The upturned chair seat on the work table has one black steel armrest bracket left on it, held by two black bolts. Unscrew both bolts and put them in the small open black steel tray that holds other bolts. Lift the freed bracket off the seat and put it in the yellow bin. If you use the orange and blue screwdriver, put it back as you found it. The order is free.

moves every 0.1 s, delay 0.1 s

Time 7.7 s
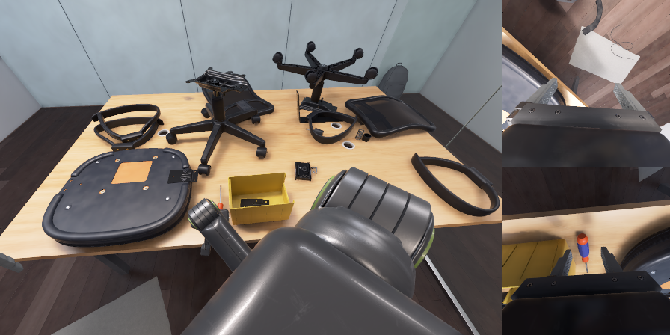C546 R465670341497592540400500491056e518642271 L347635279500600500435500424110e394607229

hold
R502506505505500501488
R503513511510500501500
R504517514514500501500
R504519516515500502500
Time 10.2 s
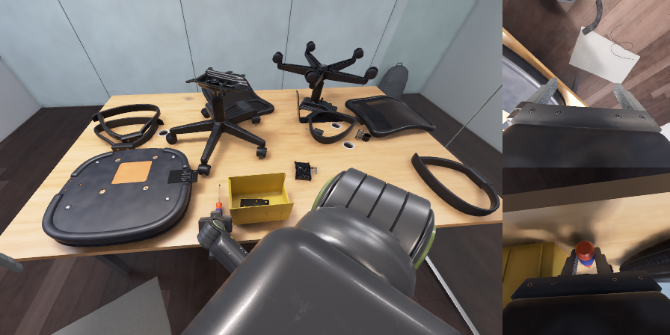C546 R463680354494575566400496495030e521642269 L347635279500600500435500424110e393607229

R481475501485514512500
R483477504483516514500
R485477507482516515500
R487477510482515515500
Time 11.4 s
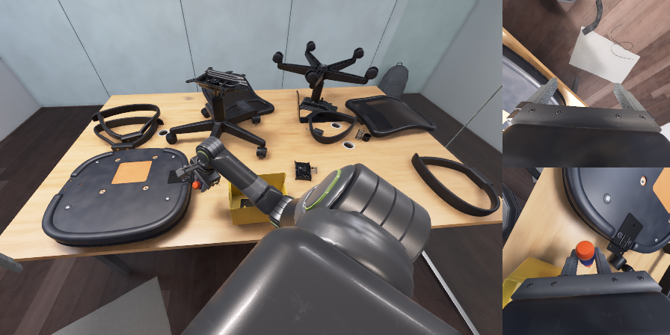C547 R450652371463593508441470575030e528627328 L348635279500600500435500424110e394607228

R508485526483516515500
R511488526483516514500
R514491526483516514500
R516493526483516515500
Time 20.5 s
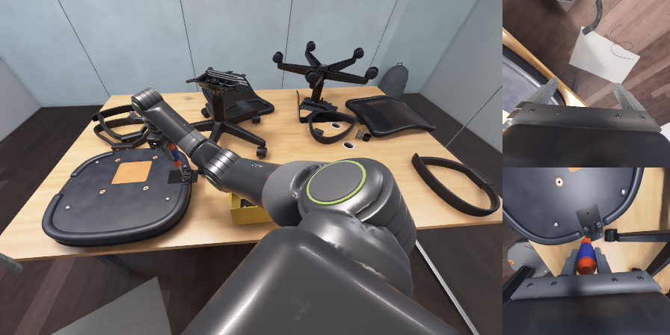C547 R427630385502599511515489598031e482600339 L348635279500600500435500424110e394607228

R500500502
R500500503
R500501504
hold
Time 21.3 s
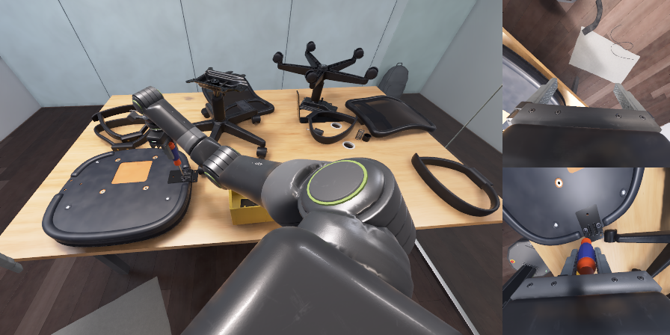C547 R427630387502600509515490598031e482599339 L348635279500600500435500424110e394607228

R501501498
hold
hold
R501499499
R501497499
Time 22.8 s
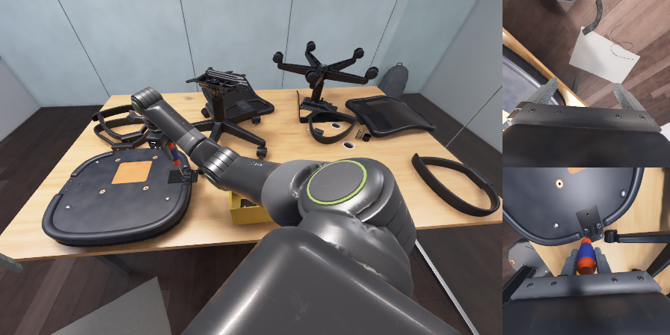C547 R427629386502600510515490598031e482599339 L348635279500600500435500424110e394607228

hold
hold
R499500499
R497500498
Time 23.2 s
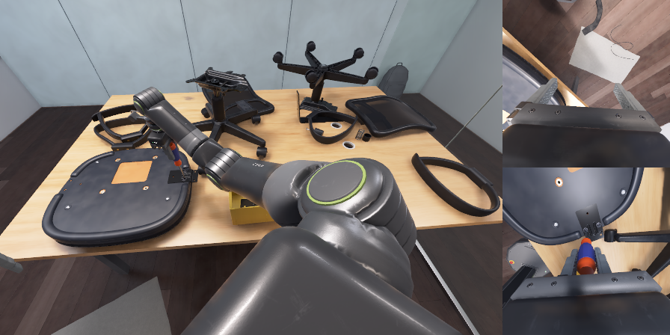C547 R428630386501600510515490598031e482599339 L348635279500600500435500424110e394607228

R496500498
hold
R499500499
hold
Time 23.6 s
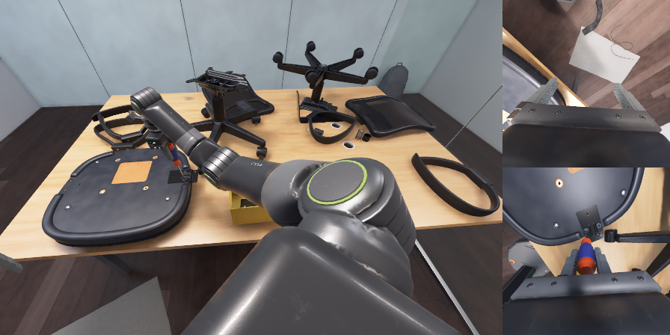C547 R426630386503599510515490598031e481598339 L348635279500600500435500424110e394607228

R501500498
R503499497
R504498496
R504498496
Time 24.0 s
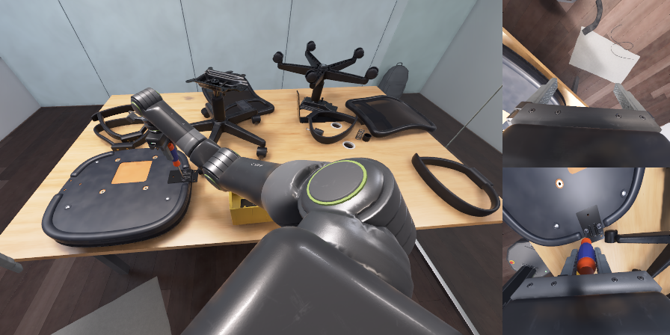C547 R427630385501599510515490598031e482600338 L348635279500600500435500424110e394607228

hold
hold
R502499499
R502499501
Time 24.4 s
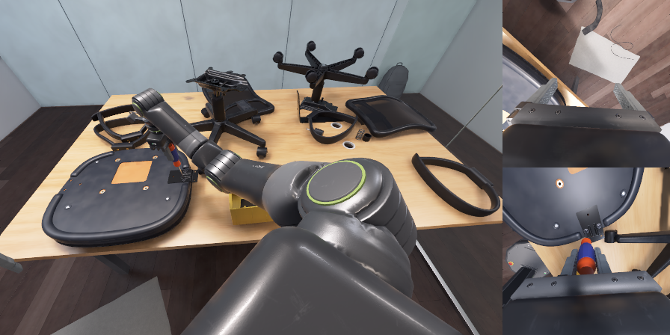C547 R427630385501599511515489598031e483600338 L348635279500600500435500424110e394607228

R501499503
R501499503
hold
hold
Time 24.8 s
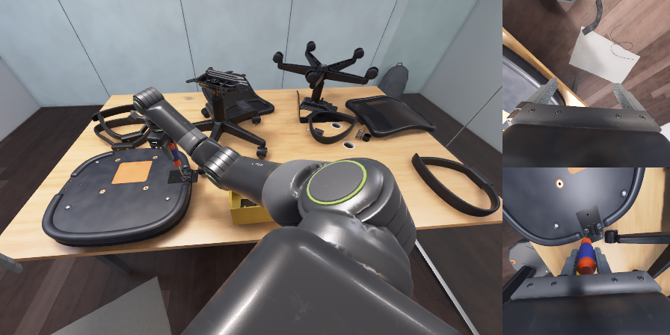C547 R427630386501600508515491599031e482598340 L348635279500600500435500424110e394607228

R502499499
R502499497
hold
R502499498
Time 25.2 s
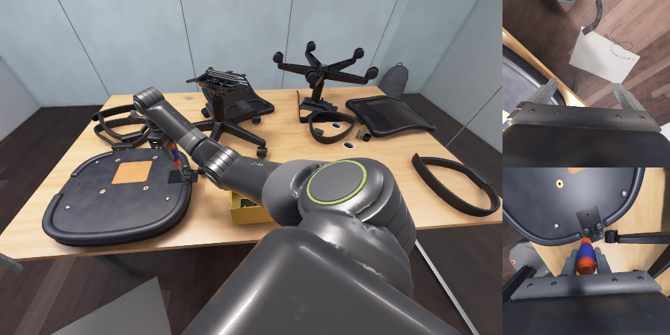C547 R427630386501600509515491598031e482599339 L348635279500600500435500424110e394607228

hold
hold
R501500503497500499500
R501501507494500499500
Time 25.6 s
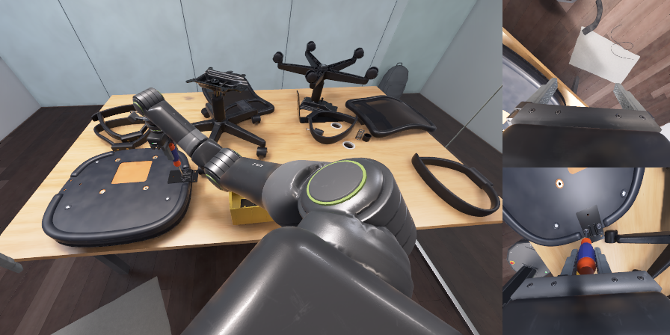C547 R427630387501600508515492599031e482598340 L348635279500600500435500424110e394607228

R501501508493500498500
R501502507494499498500
R501502503497489499500
R502502500499477499500
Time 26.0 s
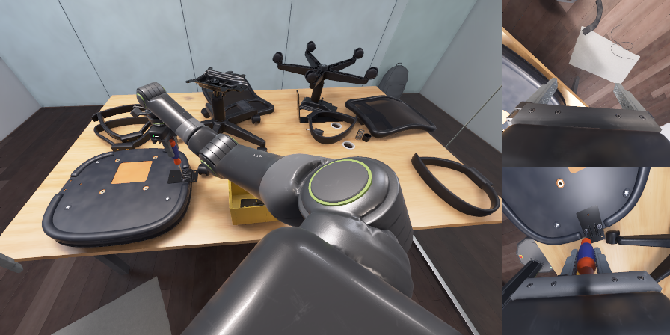C547 R426630390502600499508501600031e480591343 L348635279500600500435500424110e394607228

R502502498501463499500
R502502498501451500500
R502502498501446500500
R502502498501445500500
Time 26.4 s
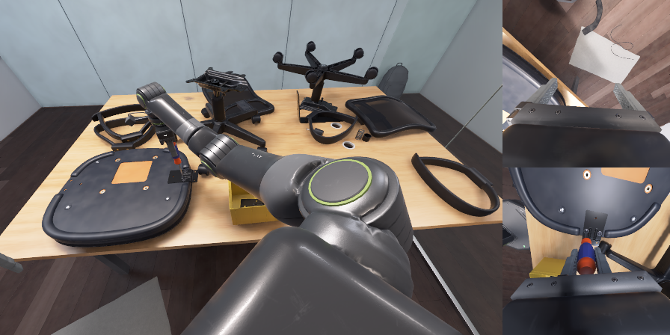C547 R426630390502600501446500584031e480592343 L348635279500600500435500424110e394607228

R502502498501446500500
R503502498500446500500
R503502498500446500500
R502502498501446500500
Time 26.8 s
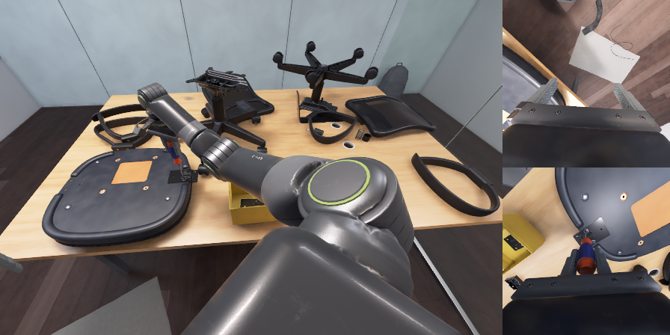C547 R427630390499600502402499518031e482594343 L348635279500600500435500424110e394607228

R502502498501446499500
R502502499500446499500
R503502499500446500500
R503502499500446500500
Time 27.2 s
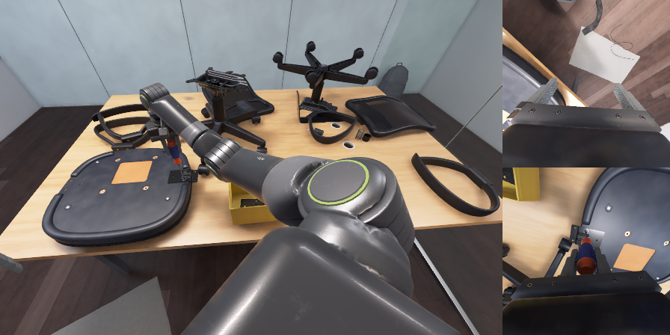C547 R427630390497600502420499441031e483595343 L348635279500600500435500424110e394607228

R502502499501446500500
R502502499501447499500
R502502499501447499500
R502502499500446500500
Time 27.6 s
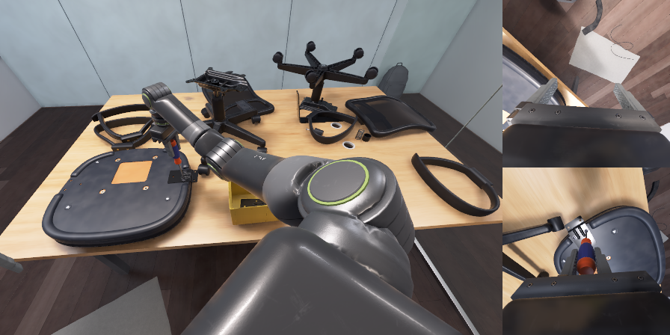C547 R427630390496600500487500401031e484594344 L348635279500600500435500424110e394607228

R502502500500446500500
R502502499500446500500
R502502499501446500500
R501502499501446499500
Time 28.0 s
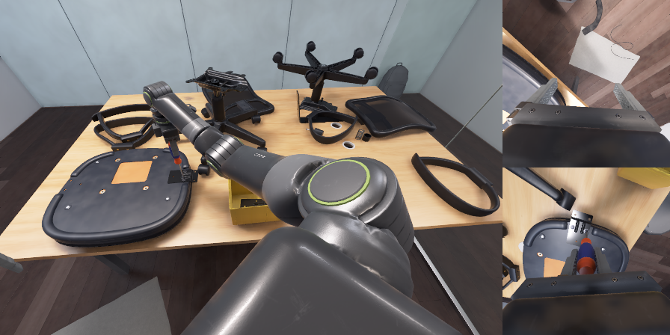C547 R427630390496600497564500423031e483593344 L348635279500600500435500424110e394607228

R501502499501446499500
R501502499501446499500
R502502499500446500500
R502502499500446500500
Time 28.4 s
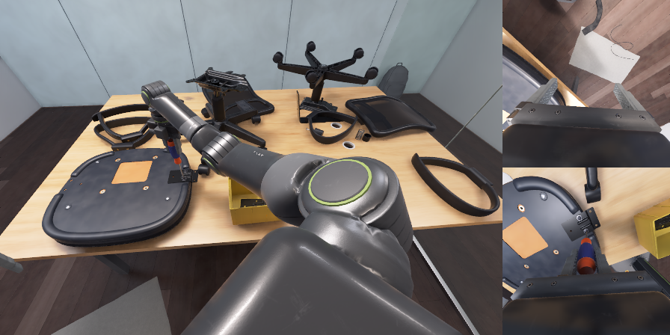C547 R427630391499600496600501493031e481590345 L348635279500600500435500424110e394607228

R501502498501446500500
R501502498501450499500
R501502498500469499500
R502502499500489500500
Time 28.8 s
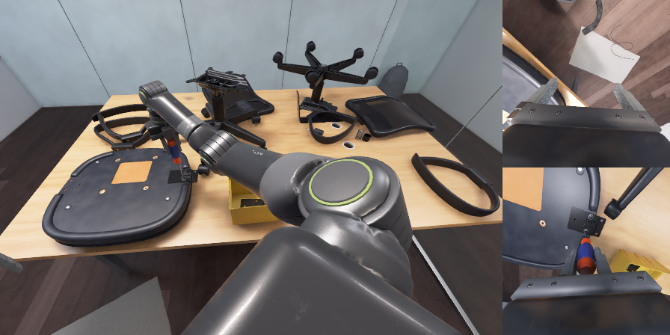C547 R426630391501600497583501556031e480589344 L348635279500600500435500424110e394607228

hold
hold
R502500498501503499500
R502499498501505499500
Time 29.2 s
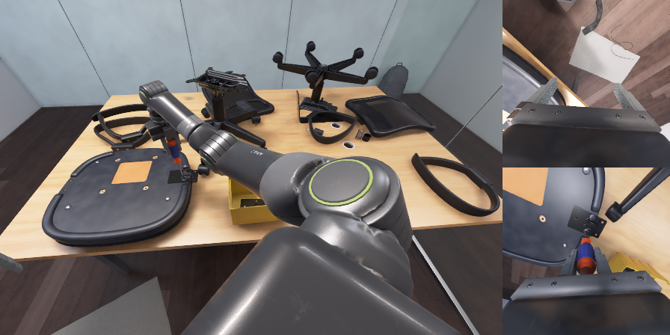C547 R426630390501600497583501556031e480590344 L348635279500600500435500424110e394607228

R502495499
R502491499500505500500
R502490500501524500500
R502492502501544500500
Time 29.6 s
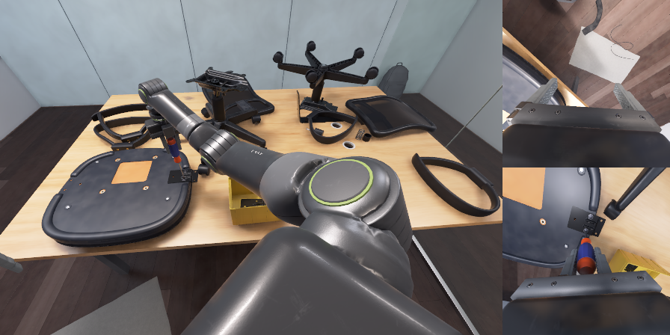C547 R427628391501600497592501540031e481589344 L348635279500600500435500424110e394607228

R502493503501553500500
R501493502501554500500
R501494502501554501500
R501495502501554501500
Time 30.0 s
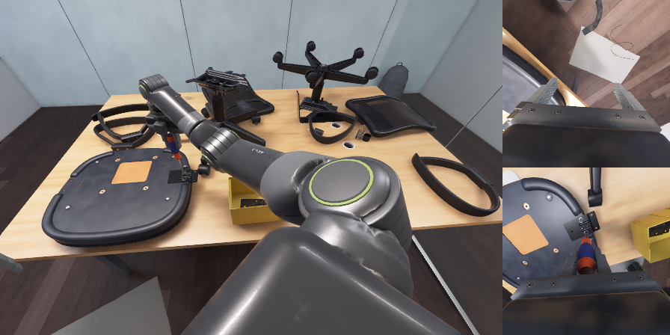C547 R427625393498600499592501461031e482588345 L348635279500600500435500424110e394607228

R501497501501555501500
R501498501501555502500
R501499501501555502500
R501499502500555502500
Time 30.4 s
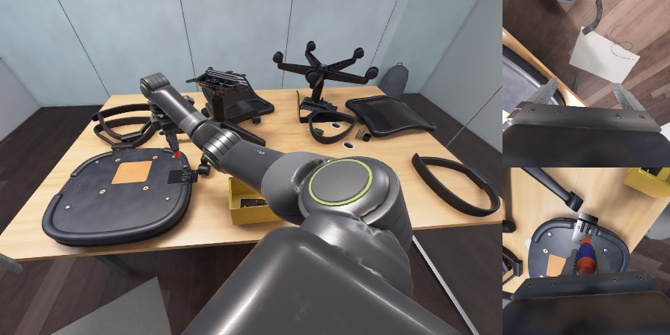C547 R427625394497600502533503406031e482590345 L348635279500600500435500424110e394607228

R500499502500554502500
R500498502501554503500
R500498501501555503500
R500499501500555503500
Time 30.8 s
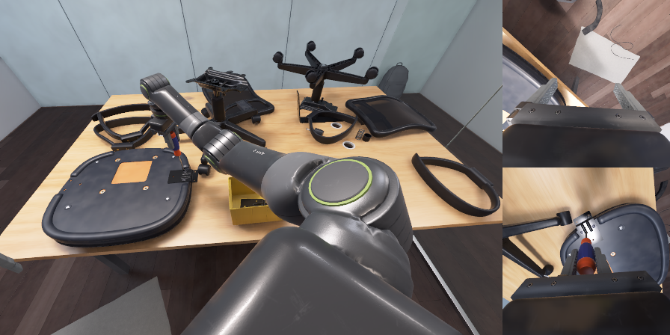C547 R427625395496600506452504412031e482590345 L348635279500600500435500424110e394607228

R500499502500555503500
R500498502501555503500
R500499502501554503500
R500499502501554504500
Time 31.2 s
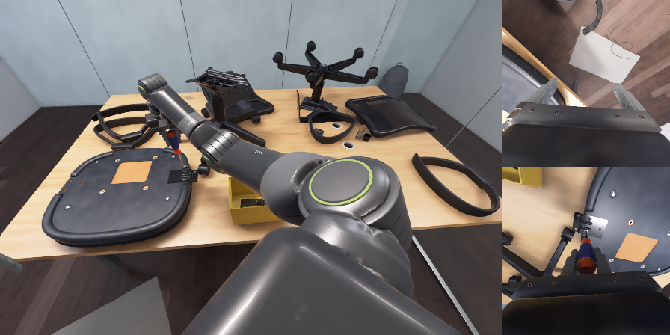C547 R426625397499600509403501477031e481589345 L348635279500600500435500424110e394607228

R500498503501555505500
R500498502500555505500
R501498500500554504500
R501499499501554504500
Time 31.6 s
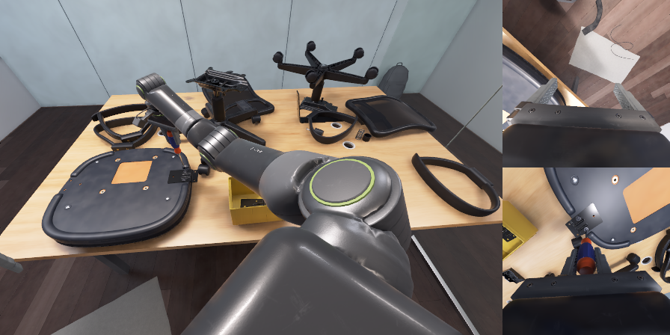C547 R426625399501599510417495556031e479586345 L348635279500600500435500424110e394607228

R501499498501555505500
R501498497501555506500
R501498497500555506500
R502499497500551505500
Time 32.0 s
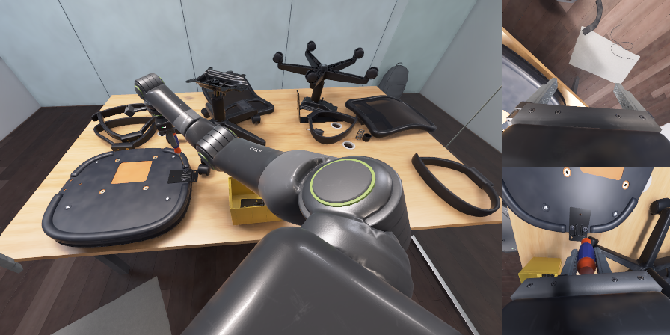C547 R425625398501599510487490599031e479586345 L348635279500600500435500424110e394607228

R502499498500531503500
R501499498500511501500
hold
hold
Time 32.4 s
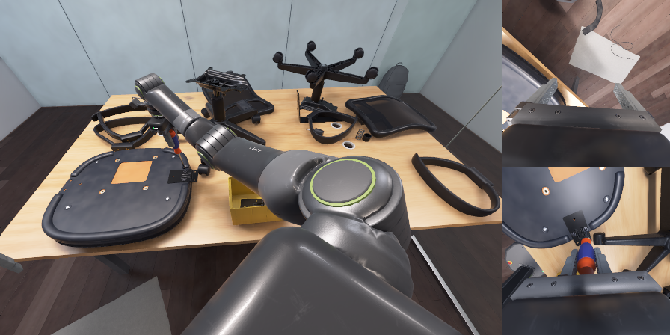C547 R426625398502600509515490598031e479586345 L348635279500600500435500424110e394607228

hold
hold
hold
R502498498
R502498497
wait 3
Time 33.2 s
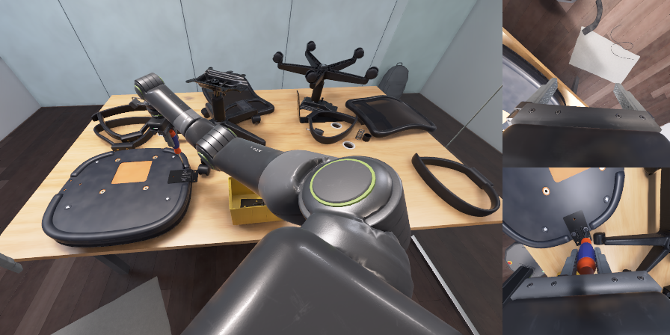C547 R426625398502600509515490598031e479586345 L348635279500600500435500424110e394607228

R501506498
R501512498
R501511498
R501505498
hold
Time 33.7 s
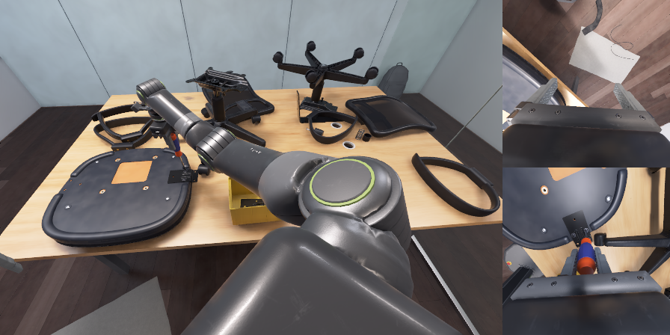C547 R425629398502600509515490598031e479587344 L348635279500600500435500424110e394607228

hold
hold
R500500498
R499500498
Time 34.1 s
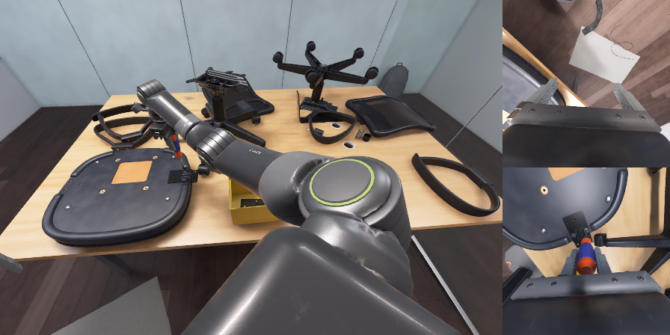C547 R425629398502600510515490598031e479587344 L348635279500600500435500424110e394607228

hold
hold
R503500499
R505500499
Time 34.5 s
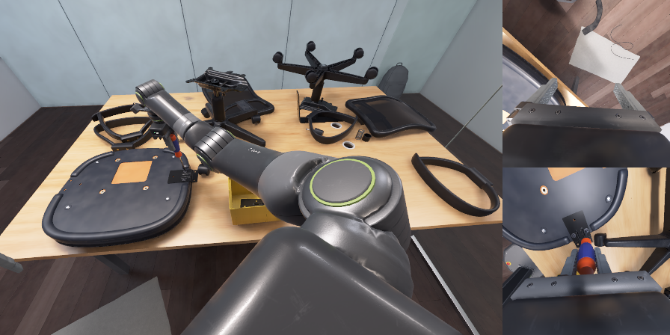C547 R425629398502600510515490598031e478587344 L348635279500600500435500424110e394607228

R506500499
R506500499
hold
hold
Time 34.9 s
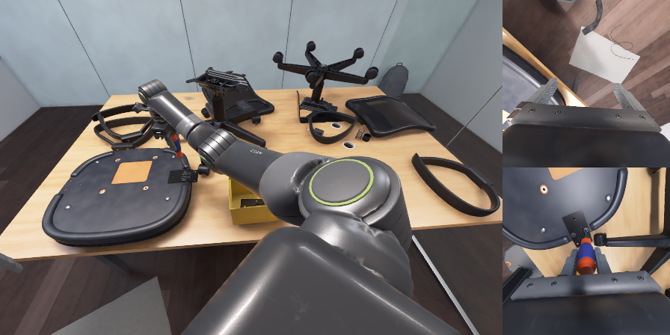C547 R426629398501600510515490598031e480589344 L348635279500600500435500424110e394607228

R502500500
R501500500
R500500501
R499500501
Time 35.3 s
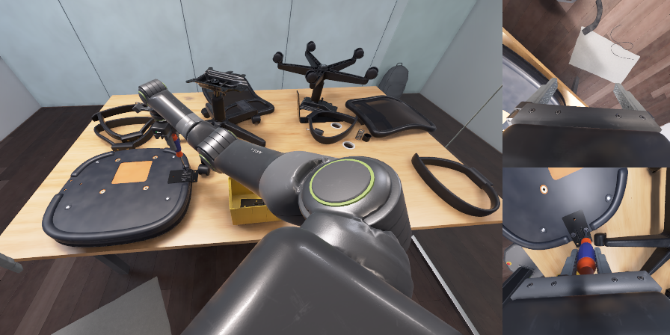C547 R426629399502600509515491598031e479587345 L348635279500600500435500424110e394607228

R500500501
R501500499
R502500497
R502500495
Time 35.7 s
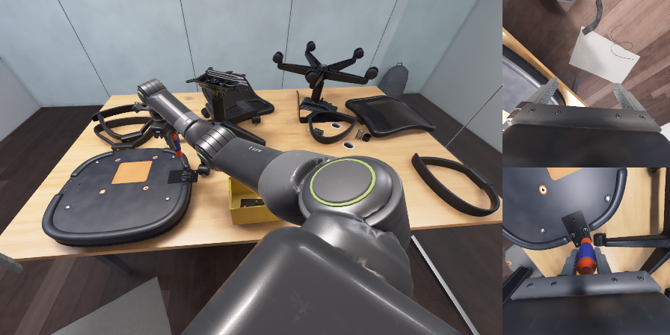C547 R426630399502600509515490598031e479587344 L348635279500600500435500424110e394607228

R502500494
R502500493
hold
R501500495
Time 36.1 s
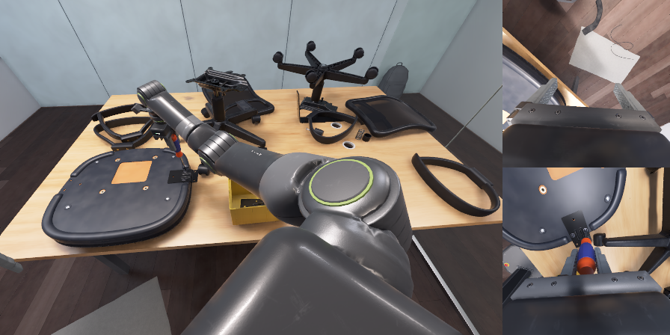C547 R426630398501599512515488598031e480590343 L348635279500600500435500424110e394607228

R501500497
R501500499
hold
hold
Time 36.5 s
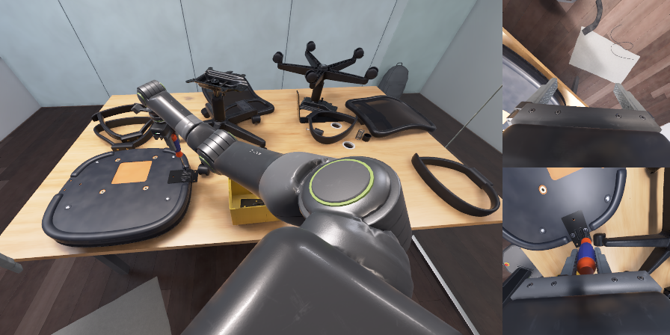C547 R426630398502599511515489598031e479588344 L348635279500600500435500424110e394607228

R501501498
hold
hold
R501498498
R501497498
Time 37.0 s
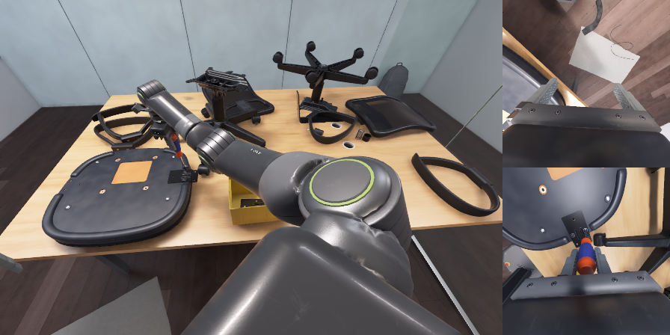C547 R426630398502599510515489598031e479588344 L348635279500600500435500424110e394607228

R500496498
hold
R501498498
R501501498
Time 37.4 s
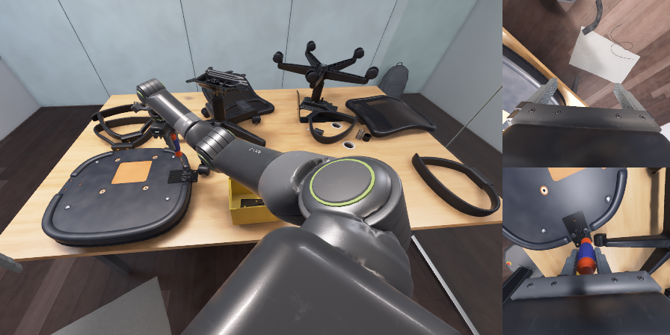C547 R425629398502600509515491598031e479587344 L348635279500600500435500424110e394607228

R501501498
hold
hold
R501500498
R500500497
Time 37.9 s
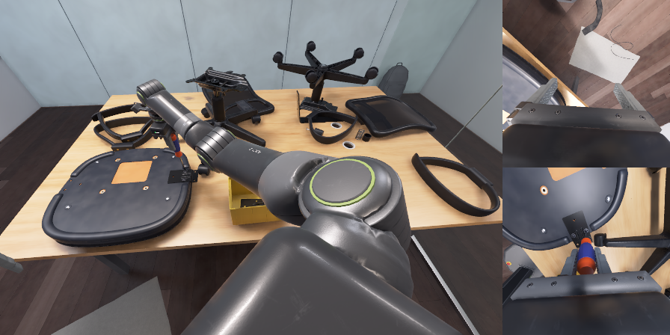C547 R425629398502600509515490598031e478587344 L348635279500600500435500424110e394607228

hold
hold
R503499498
R505499499
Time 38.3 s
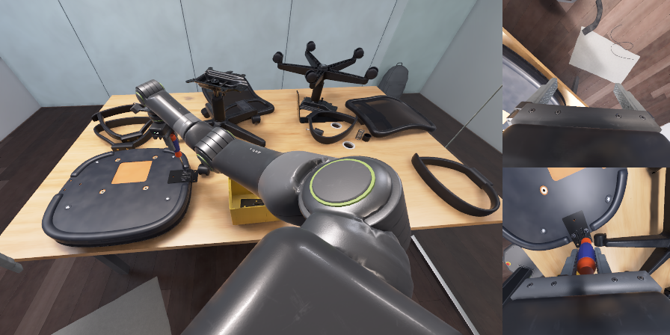C547 R425630398502600510515490598031e479587344 L348635279500600500435500424110e394607228

R506499499
R506499499
hold
hold
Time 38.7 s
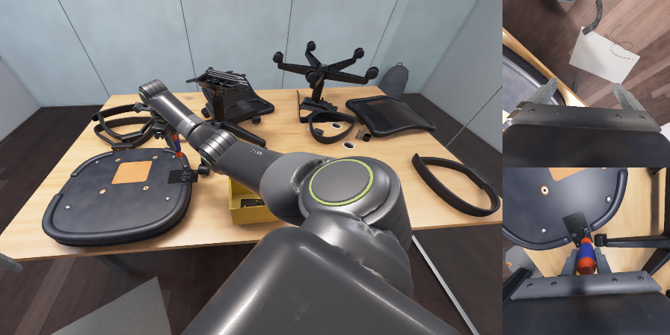C547 R426630398500600509515491598031e480589344 L348635279500600500435500424110e394607228

R502500498
R501500496
R500500495
hold
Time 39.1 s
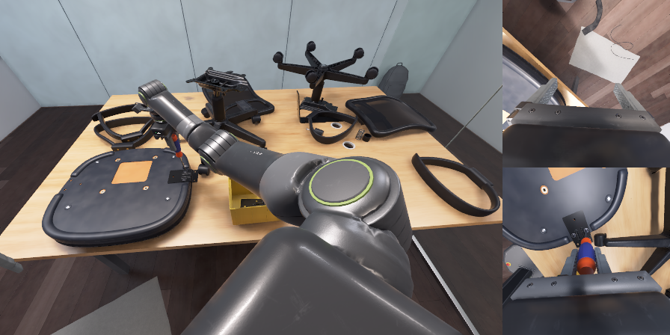C547 R426630398501599510515490598031e480589344 L348635279500600500435500424110e394607228

R501500496
hold
R501500499
R501500501
R501500503
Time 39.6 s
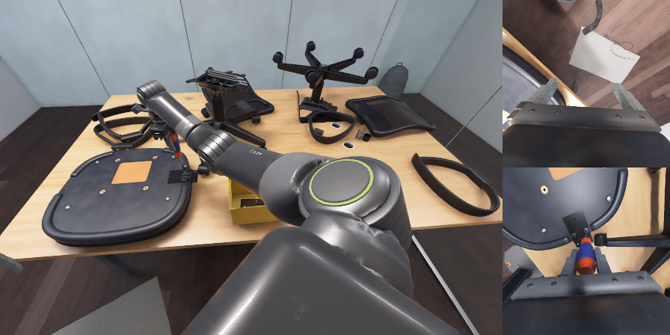C547 R426630398501600510515490598031e479588344 L348635279500600500435500424110e394607228

R501500503
hold
hold
R502498498
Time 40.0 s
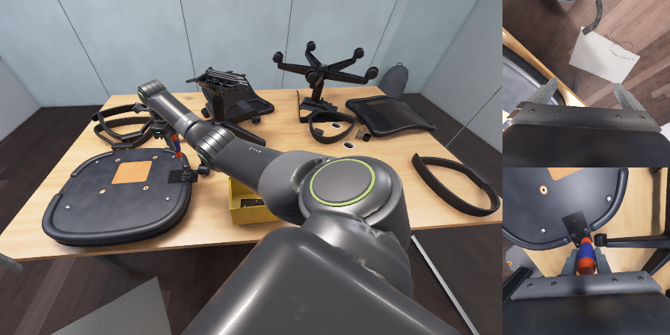C547 R426630399502600508515491598031e479586344 L348635279500600500435500424110e394607228

R502498496
R502498496
hold
hold
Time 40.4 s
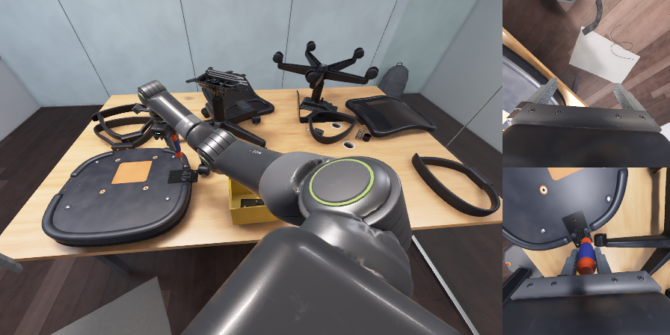C547 R426630398501600510515490598031e479588344 L348635279500600500435500424110e394607228

R500500502497500499500
R500501506494500499500
R502501506494500500500
R503501504496498500500
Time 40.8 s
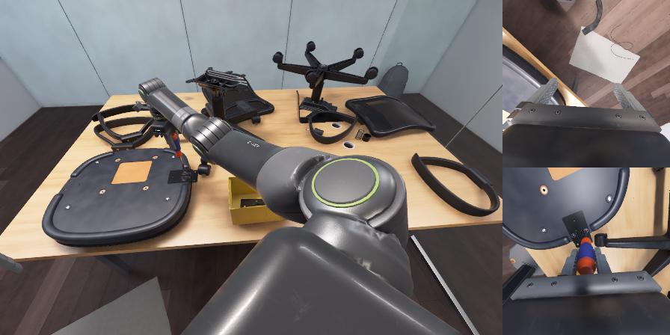C547 R425630401502600503515497599031e475578346 L348635279500600500435500424110e394607228

R503502501498489500500
R503502499500477500500
R503502497500462500500
R503502497501448500500
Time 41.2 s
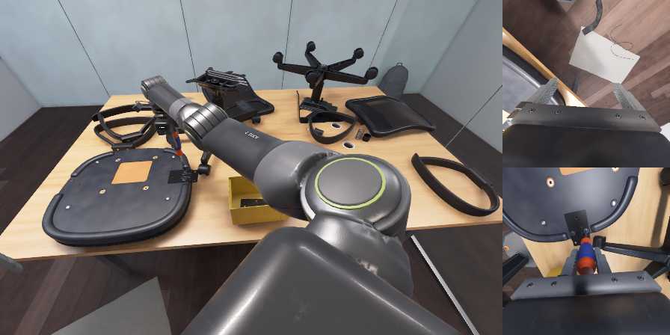C547 R425630402502600501483499598031e474573347 L348635279500600500435500424110e394607228

R503502496501442500500
R503501496501441500500
R503501496501442499500
R503501497501443499500
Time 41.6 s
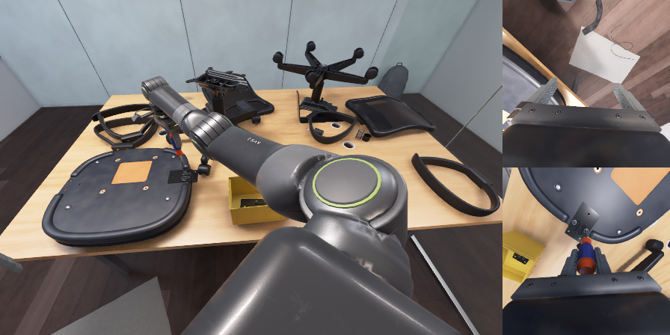C547 R425630402500600504413498550031e477579346 L348635279500600500435500424110e394607228

R503502497501443499500
R503502497500442499500
R503501497500442499500
R503501497501442499500
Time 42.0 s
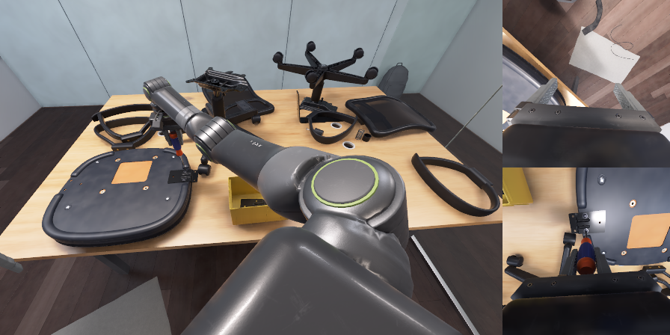C547 R425630402498600504406499466031e478582347 L348635279500600500435500424110e394607228

R504501497501443499500
R504501498500443499500
R503501498500442499500
R503502498501442498500
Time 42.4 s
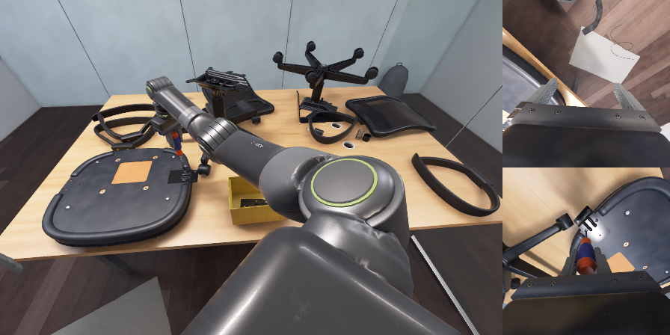C547 R426630402495600502465500406031e480582347 L348635279500600500435500424110e394607228

R503502498501443498500
R503502498501443499500
R503502498501442499500
R503501498501442499500
